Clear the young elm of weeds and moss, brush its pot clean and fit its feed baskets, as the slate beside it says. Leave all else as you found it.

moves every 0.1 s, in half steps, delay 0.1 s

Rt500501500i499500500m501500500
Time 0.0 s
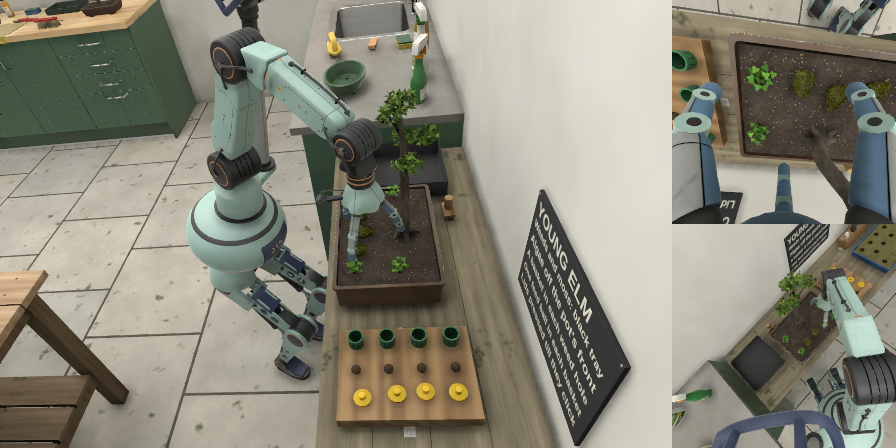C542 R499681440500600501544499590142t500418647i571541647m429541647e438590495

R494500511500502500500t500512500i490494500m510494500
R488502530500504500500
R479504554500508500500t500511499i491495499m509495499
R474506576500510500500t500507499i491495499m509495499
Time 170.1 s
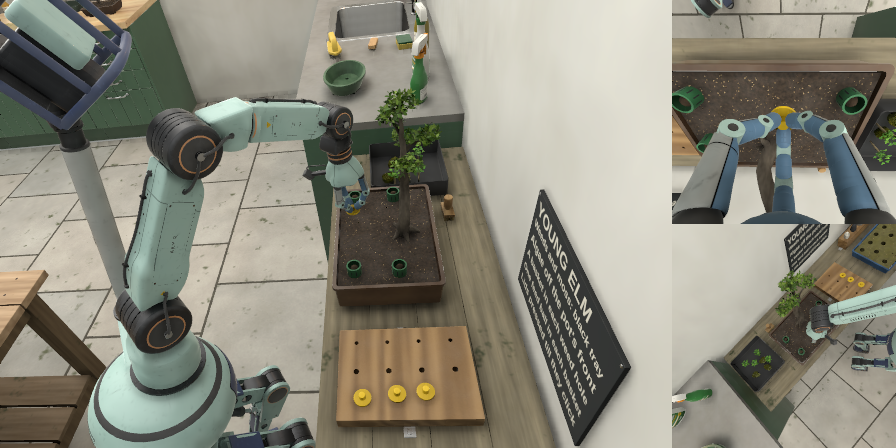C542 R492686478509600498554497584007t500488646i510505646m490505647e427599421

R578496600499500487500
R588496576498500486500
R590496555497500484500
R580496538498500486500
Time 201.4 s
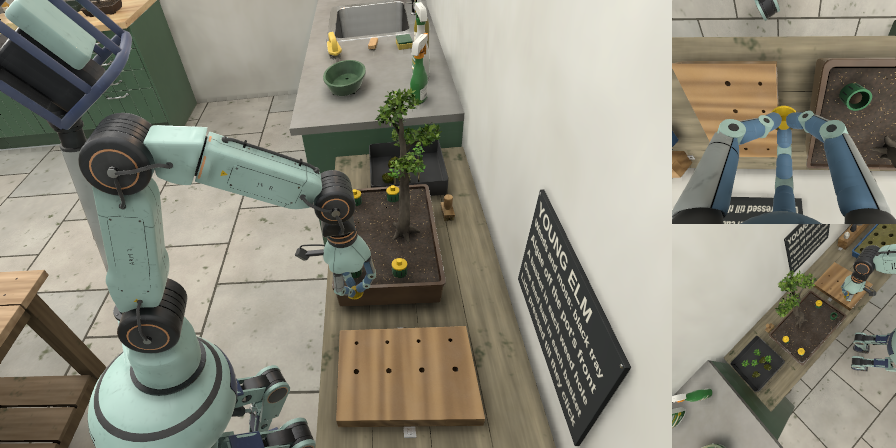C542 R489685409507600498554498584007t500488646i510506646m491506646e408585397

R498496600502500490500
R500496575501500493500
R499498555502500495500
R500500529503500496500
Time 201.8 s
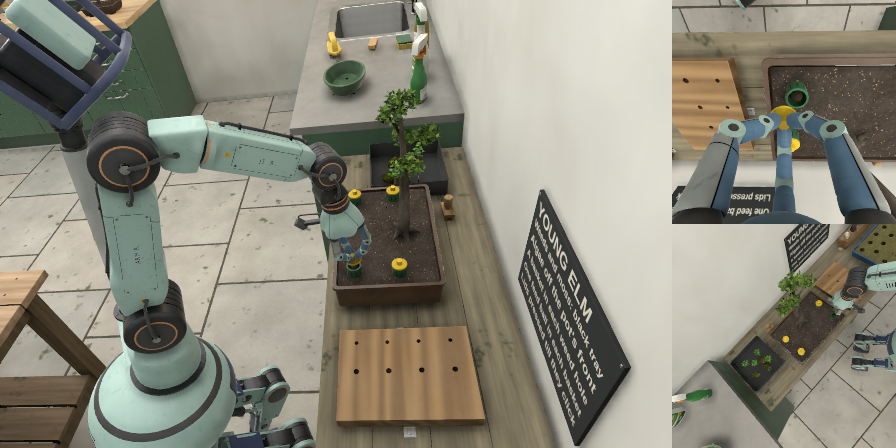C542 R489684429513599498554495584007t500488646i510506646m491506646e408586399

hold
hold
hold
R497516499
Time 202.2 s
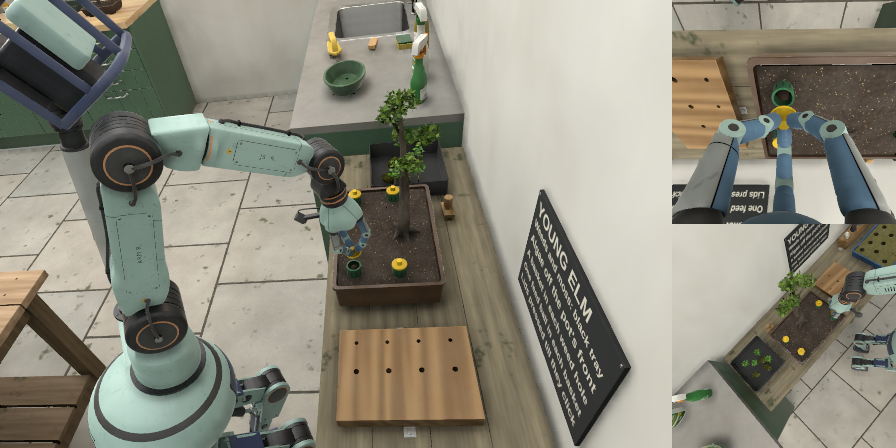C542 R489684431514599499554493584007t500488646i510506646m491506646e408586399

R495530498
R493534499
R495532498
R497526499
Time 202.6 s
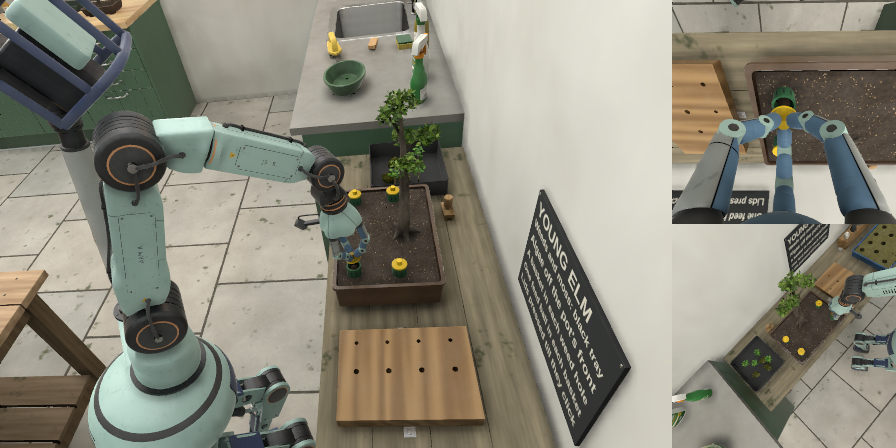C542 R488690431514599499554493584007t500488646i510506646m491506646e410586400

R498520501
R498514501
R498510501
R494506501
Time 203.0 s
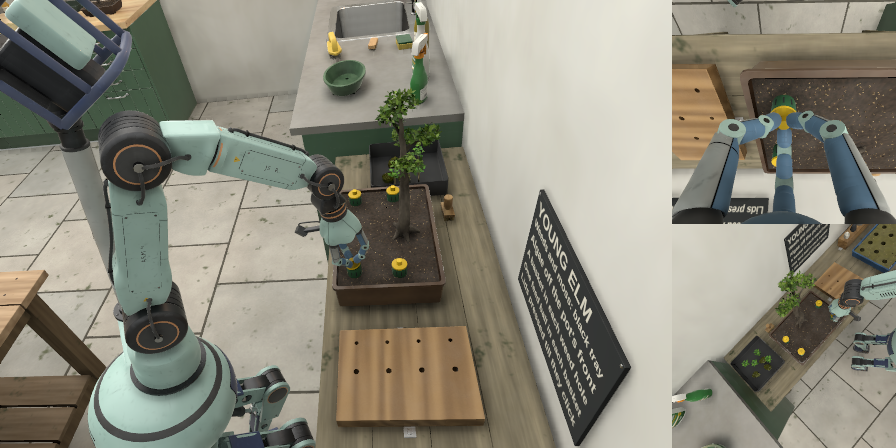C542 R488694431514599499554493584007t500488646i510506646m491506646e411587400

R489504501
R493506499499500507500
R497508499501500515500
R502510499502500519500i482487487
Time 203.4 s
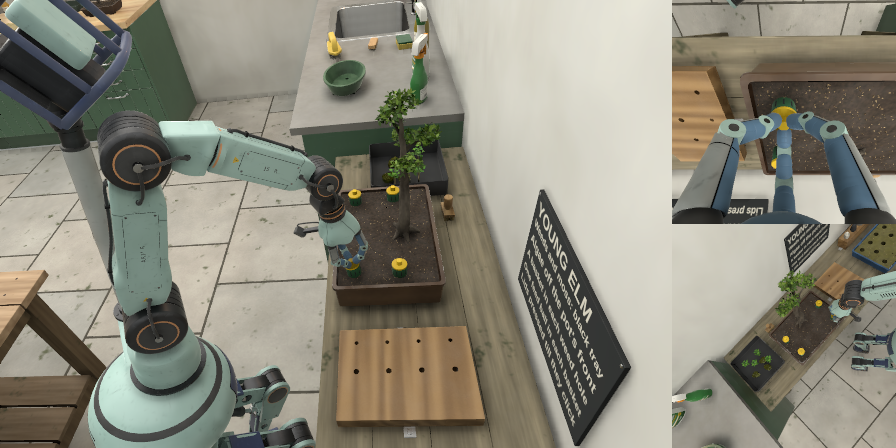C542 R487694431511599499554495584007t500489646i509507646m490506646e413587401

R504512500502500519500
R504516498501500515500
R502520499
R497524499
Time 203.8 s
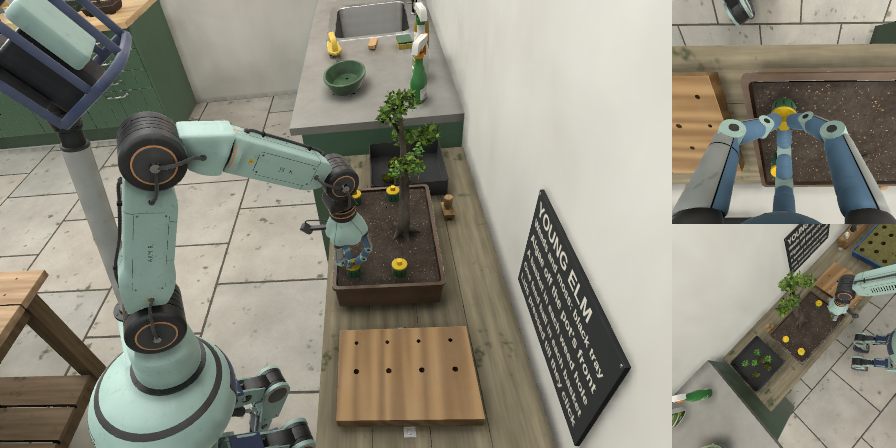C542 R488695431501600500555499584007t500488646i509506646m490506646e418589402

R497528499
hold
hold
R497518499t500508496i490494494m510494494
R497510499t500500501i499500500m501500500
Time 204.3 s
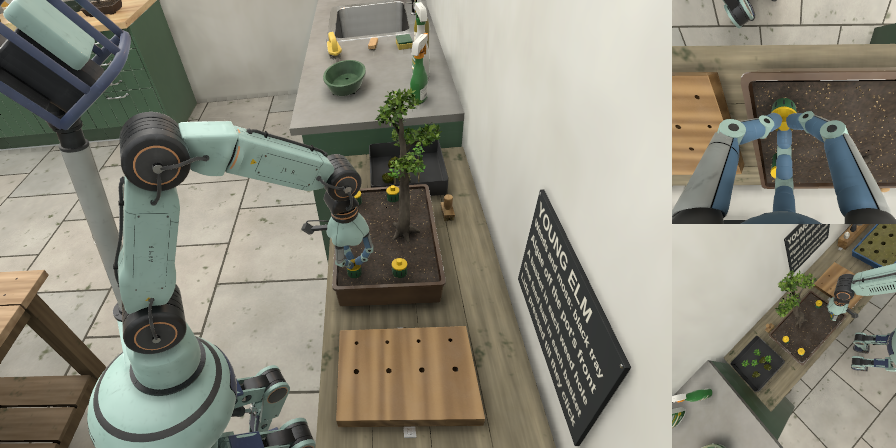C542 R488695431501600500555499584007t500489646i509507646m490506646e418589402

R499504498t500498500i502501500m498501500
R500494500t500495500i504502500m497502500
R500476500500500500500t500491500i507503500m493503500
R499456503501500497500t500497500i502500500m498501500
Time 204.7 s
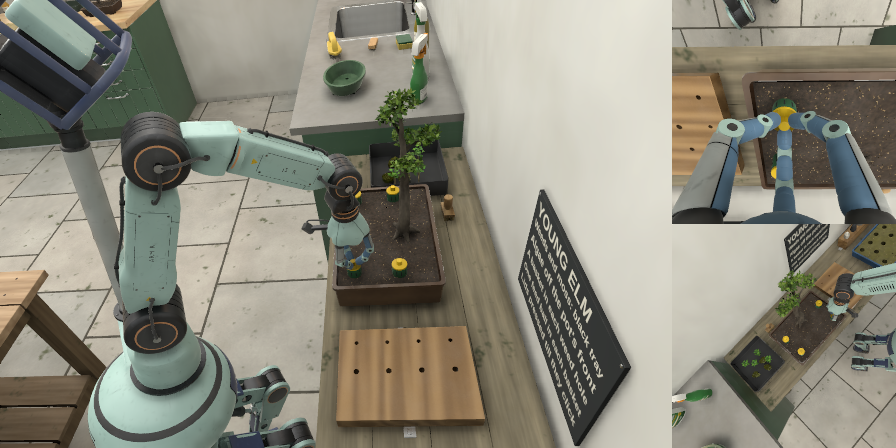C542 R488694431500600500555500584014t500485646i512508646m487508646e417589402

R493438514500500491500t500488501i511505501m489506501
R486424531499500483500t500481501i518509501m483510501
R475418551498500472500
R470416567499500465500m489506500
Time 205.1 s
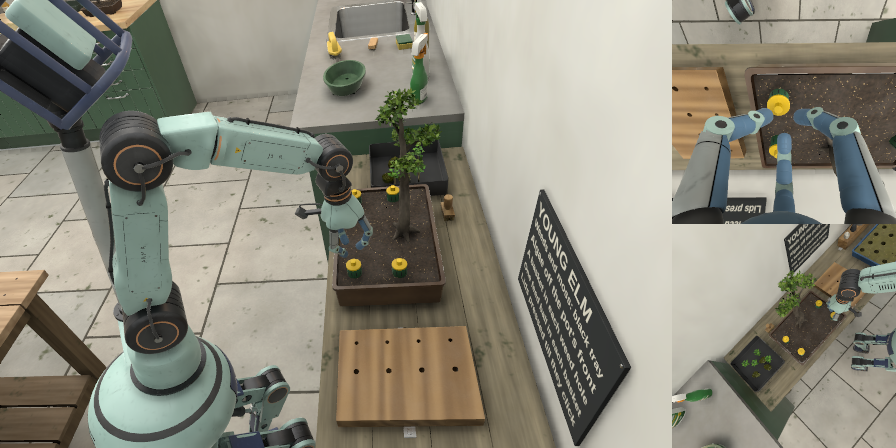C542 R486679435510600499554495584044t500469647i525515647m475515647e406585398

R470424567499498465500
R473434561500498467500
R480450547499500474500
R485464534500500482500
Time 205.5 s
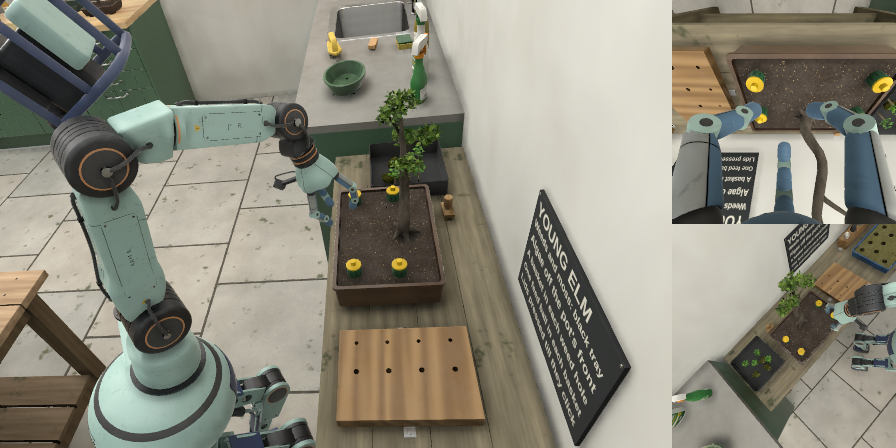C542 R481663449535594498551482584060t500462647i533519647m467519647e398583392

R493480519500500491500
hold
hold
hold
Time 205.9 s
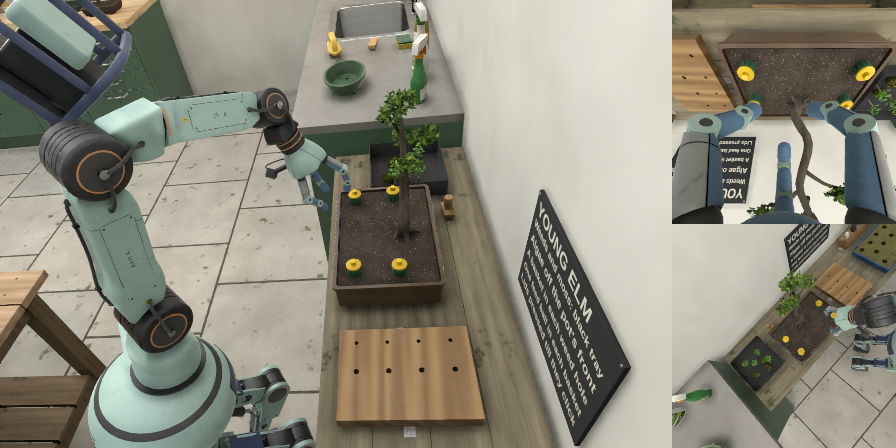C542 R480659452541591498550480584060t500462647i533519647m467519647e397583391

hold
hold
hold
hold
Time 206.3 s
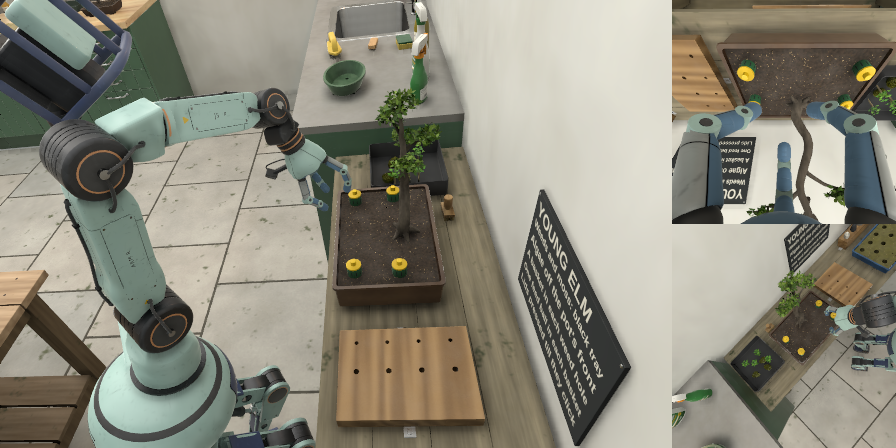C542 R480660452540591498550480584060t500462647i533519647m467519647e397583391

hold
hold
hold
hold
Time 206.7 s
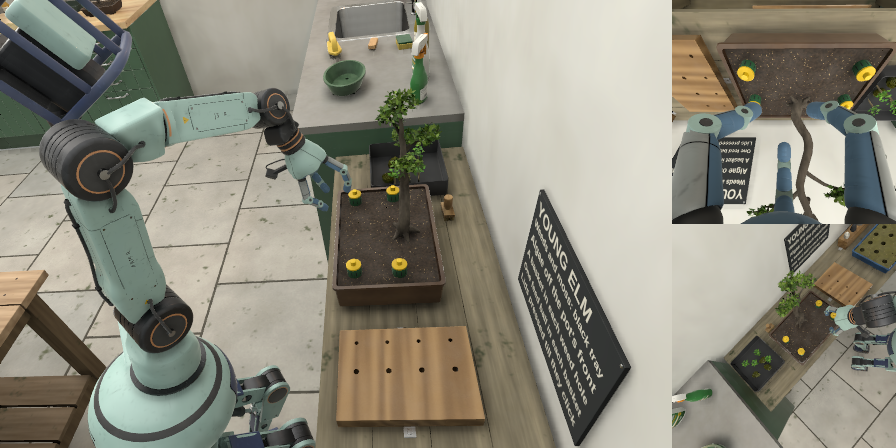C542 R480660452540591498550480584060t500462647i533519647m467519647e397583391

done
